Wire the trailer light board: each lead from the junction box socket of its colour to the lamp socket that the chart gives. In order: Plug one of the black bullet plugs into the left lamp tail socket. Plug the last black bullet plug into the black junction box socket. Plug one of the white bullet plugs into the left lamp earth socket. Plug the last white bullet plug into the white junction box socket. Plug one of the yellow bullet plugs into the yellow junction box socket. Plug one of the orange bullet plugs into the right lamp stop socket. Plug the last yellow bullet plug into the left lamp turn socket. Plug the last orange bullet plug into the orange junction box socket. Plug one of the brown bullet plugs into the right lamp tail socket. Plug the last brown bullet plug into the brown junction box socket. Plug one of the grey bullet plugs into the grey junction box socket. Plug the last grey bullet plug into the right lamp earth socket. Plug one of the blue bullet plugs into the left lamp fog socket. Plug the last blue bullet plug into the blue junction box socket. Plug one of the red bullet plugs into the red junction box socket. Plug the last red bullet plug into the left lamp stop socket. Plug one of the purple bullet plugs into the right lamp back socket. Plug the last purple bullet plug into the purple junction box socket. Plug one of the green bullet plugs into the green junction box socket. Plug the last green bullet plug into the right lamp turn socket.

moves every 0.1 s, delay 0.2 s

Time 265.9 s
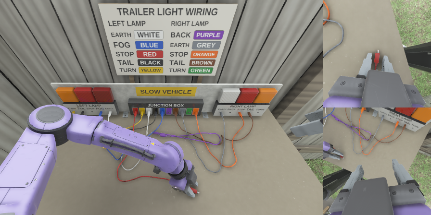C546 R602581313479593532584500554080e634578230 L530652289545587478456500410030e427575309 E500546

hold
hold
L500495500
L500486500
L496473503500498500500
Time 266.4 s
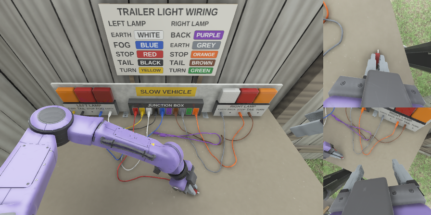C546 R602581313479593532584500554080e634578230 L530652289545587478456500410011e427576310 E500546

L488460507500495500500
L475453515500489500500e465467490
L461452524500482500500e450468483
L449453531500476500500e439470474
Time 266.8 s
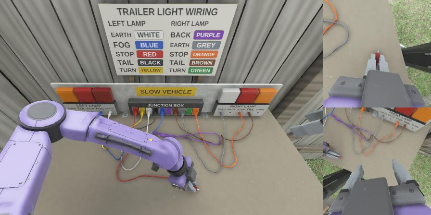C546 R602581313479593532584500554080e634578230 L528644290546587480459501409011e425571309 E500546

L442455536500472500500e432470465
L438456538500471500500e435475458
L438457538499470500500e439480453
L437460539499470500500e443485449
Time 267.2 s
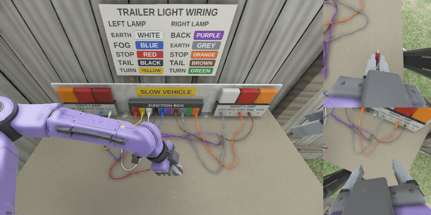C546 R602582313479593532584500554080e634578230 L513628300550586493484501401011e407561302 E500546

L436465540499470500500e448493448
L435472540500469500500e455500449
L433481541500469501500e461507452
L432491541500468501500
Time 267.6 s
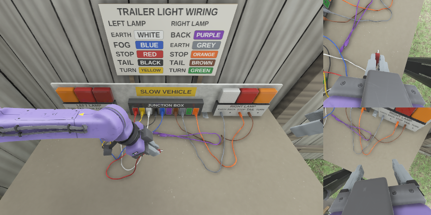C546 R602581313479593532584500554080e634578230 L492615313550586509517501401011e387555286 E500546

L431502542499468501500
L430511543499467500500
L428519544500467500500
L427525544500467500500
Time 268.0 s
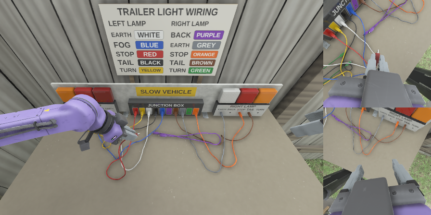C546 R602581313479593532584500554080e634578230 L471612326544586526550500413011e376558271 E500546

L426528543500467501500
L426529542500466501500
L425529542500466501500
L425529542500466501500
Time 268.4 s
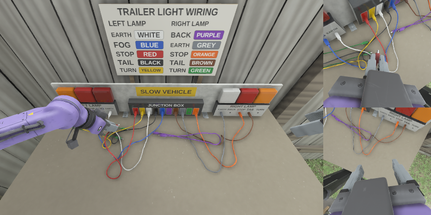C546 R602581313479593532584500554080e634578230 L448620340532586539577500437011e370564262 E500546

L425529542500466500500e499509500
L428529541500468500500
L433529540500470500500
L445528538500476501500
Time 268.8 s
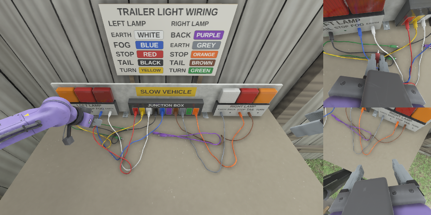C546 R602581313479593532584500554080e634578230 L425628354516586548595499470011e369567259 E500546

L459527536500482501500
L475523532500488501500
L487517525
L495512517
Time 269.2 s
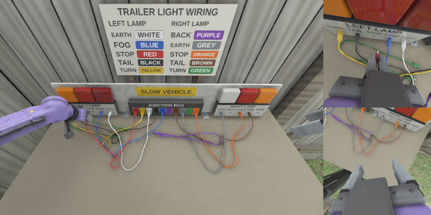C546 R602581313479593532584500554080e634578230 L408637366503586550600499495011e371568264 E500546

hold
hold
hold
hold
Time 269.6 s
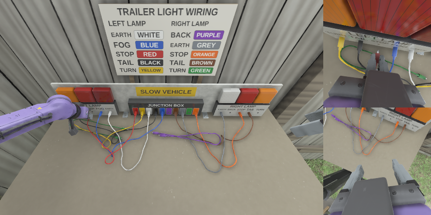C546 R602581313479593532584500554080e634578230 L406641371501586550600500499011e374567270 E500546

L499501504
L499502509
L499502512
L499501514
L500500515501500500500
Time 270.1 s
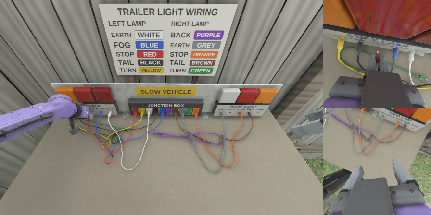C546 R602581313479593532584500554080e634578230 L406641373501586550600500499011e374567271 E500546

L500500516502500500500
L500500518503500500500
L499500521504500500500
L499500521
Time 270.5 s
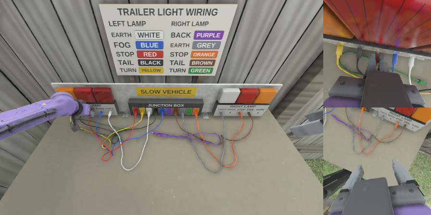C546 R602581314479593532584500554080e634578230 L406642377501586550600500499011e376567276 E500546

L499500517
L500500508502500500500
L500500501500500500500e497503496
L500500500
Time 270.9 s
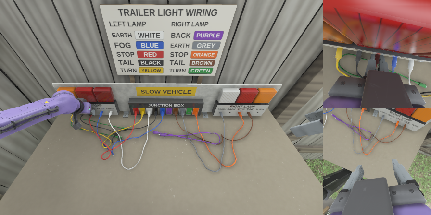C546 R602581314479592532584500554080e634578231 L406642380501586551600500499012e378567279 E500546

L500500500
L500500500
hold
hold
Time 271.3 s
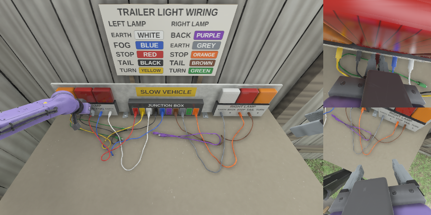C546 R602581313479593532584500554080e634578230 L405642378501586550600500499011e377567276 E500546

L501500501500500500512
R500500501 L500500500
hold
hold
R498501501500500500496 L499499499
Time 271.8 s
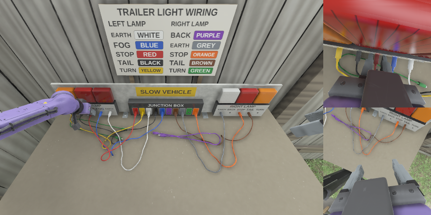C546 R602581313479593532584500554080e634578230 L405642378501586550600500499023e377567276 E500546

R489505503500498500500 L500492495
R477512507500495500489 L500483489500500500503
R460521514501490501500 L500469478500502500500
R446529520502486501493 L498457467499505500511
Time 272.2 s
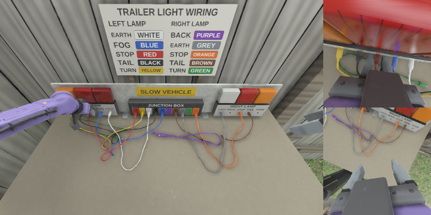C546 R601582314479593532584500554076e634577230 L405641378501586550600500499023e377567276 E500546

R436534524502484502500 L497448454498510500500
R432536525503483502492 L495444444496514500511
R430537525503483502500 L495442437495518501500
R430537525503482502493 L494441434495519501511
